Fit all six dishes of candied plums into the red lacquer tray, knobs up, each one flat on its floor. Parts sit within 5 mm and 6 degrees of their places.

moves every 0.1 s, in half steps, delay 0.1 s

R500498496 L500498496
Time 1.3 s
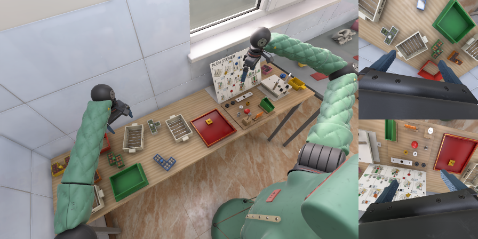C555 R585663434500600500437500422110e701654415 L413670364500600500437500422110e420631238

B501501494
B505505480
R501496498 L503498499 B510510463
B515513449
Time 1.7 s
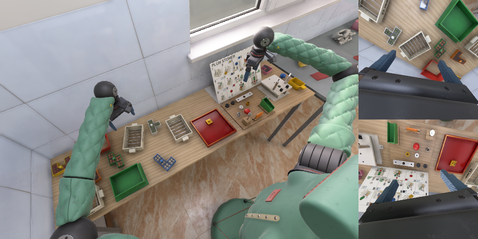C555 R590663434500600500434500425110e704654413 L416670371500600500434500425110e419632243

B518515440
B518515438
B515513445
B512510457
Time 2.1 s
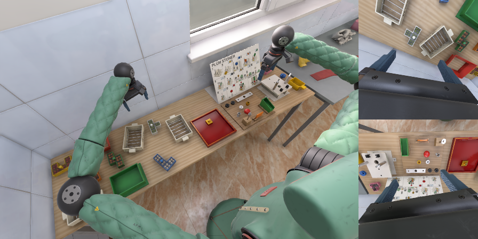C555 R613663434500600500423500437110e721654394 L430670401500600500423500437110e412632272

B507507473
hold
hold
hold
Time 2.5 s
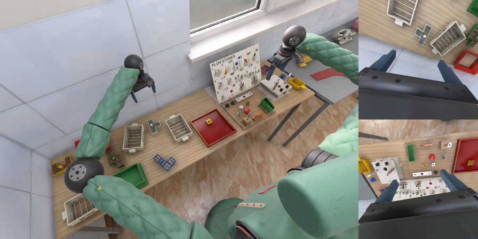C555 R621663432500600500419500442110e728653383 L437670410500600500419500442110e410632287

hold
hold
hold
hold
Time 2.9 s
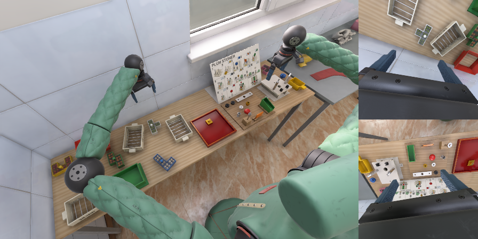C555 R621663432500600500419500442110e728653383 L438670411500600500419500442110e411632288

hold
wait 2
E502500
E516500
E538500
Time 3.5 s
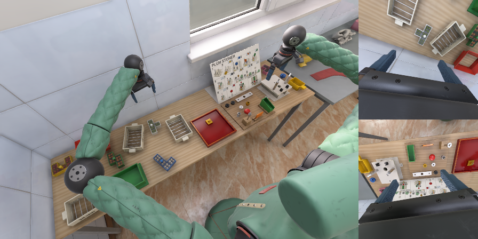C555 R621663432500600500419500442110e728653383 L437670411500600500419500442110e411632287

E553500
E550500
hold
hold
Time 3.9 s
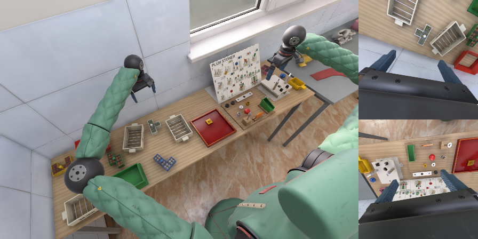C555 R621663432500600500419500442110e728653383 L437670411500600500419500442110e411632287

hold
hold
hold
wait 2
L496506486500502500500
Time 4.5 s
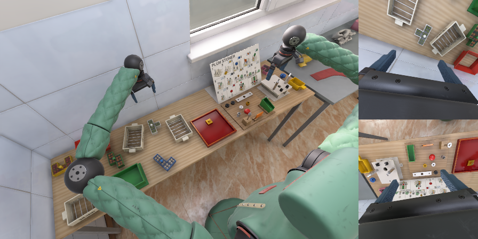C555 R621663432500600500419500442110e728653383 L437670411500600500419500442110e411632287

L492516474500504500500
L486528457501508498500
L483536446501510498500
L486542457500508500500
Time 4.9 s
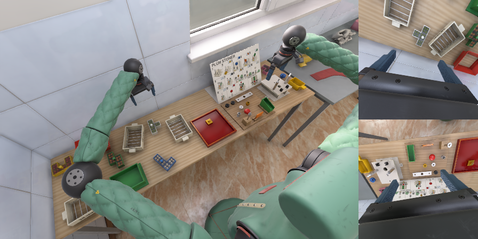C555 R621663432500600500419500442110e728653383 L436674406500600500417500444110e408634283

L493546475500506500483
L500548493
L499552497500500500466
L499552497
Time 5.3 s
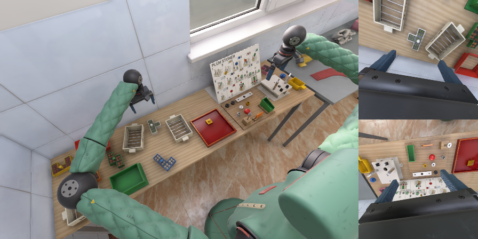C555 R621663432500600500419500442110e728653383 L434684401500600500415500448105e404639278

L499554495500500500476e499526509
L500552496e501522510
L499552497502500501483
L499554497
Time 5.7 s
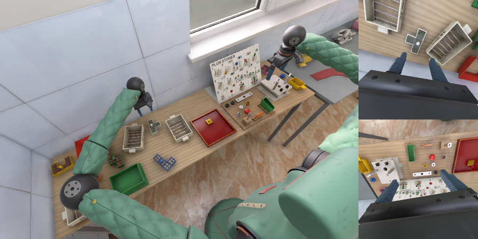C555 R621663432500600500419500442110e728653383 L434695401500600500415500448059e403644277

L499552497
L499552497
L499554497
L501550498
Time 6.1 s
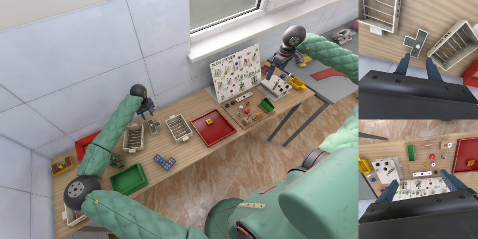C555 R621663432500600500419500442110e728653383 L434707400500600500415500448042e402650277

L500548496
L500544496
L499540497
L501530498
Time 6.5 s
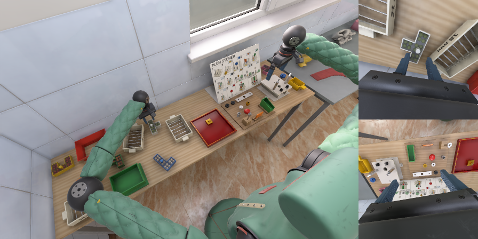C555 R621663432500600500419500442110e728653383 L434718400500600500415500448042e402655277

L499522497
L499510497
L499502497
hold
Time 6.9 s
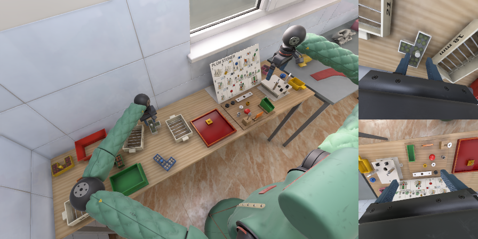C555 R621663432500600500419500442110e728653383 L434723400500600500415500448042e402658278

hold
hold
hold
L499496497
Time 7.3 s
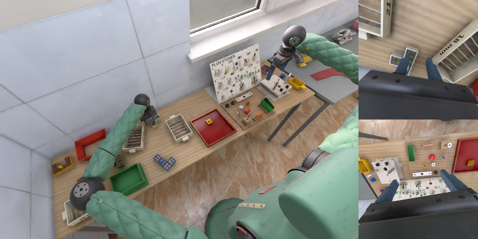C555 R621663432500600500419500442110e728653383 L434723400500600500415500448042e402658278

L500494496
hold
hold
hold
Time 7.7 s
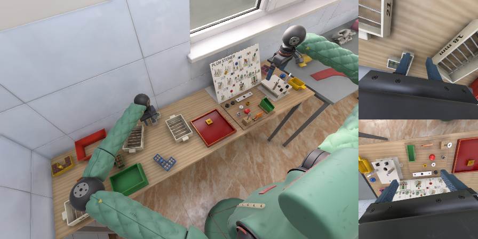C555 R621663432500600500419500442110e728653383 L434723400500600500415500448042e402657278

L497494510502500501500
L497492526505500503500
L495490553509500505500e521500547
L494492575514500508500e529496561
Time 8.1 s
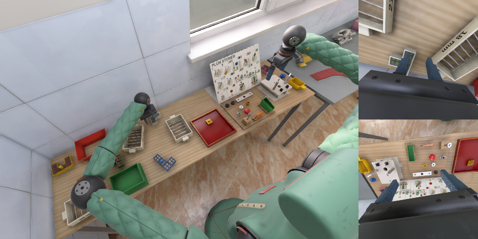C555 R621663432500600500419500442110e728653383 L434722404498600503415500448042e403657279

L493494579514500508500
L494498566512500507500
L495498541
L497504512503500502500
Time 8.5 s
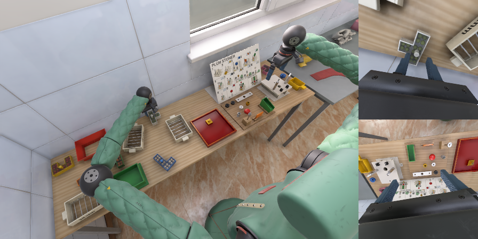C555 R621663433500600500419500442110e728654383 L432722420493599511415500448042e408656289

hold
L499500497
hold
hold
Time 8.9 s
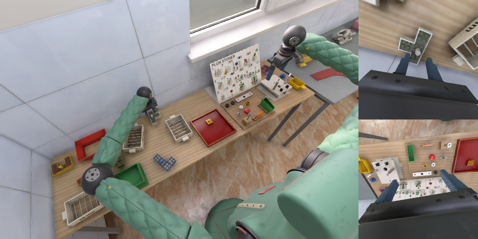C555 R621663432500600500419500442110e728654383 L432723420493599511415500448042e408657290

L501498498
hold
L499500497
L499510497
L500522500
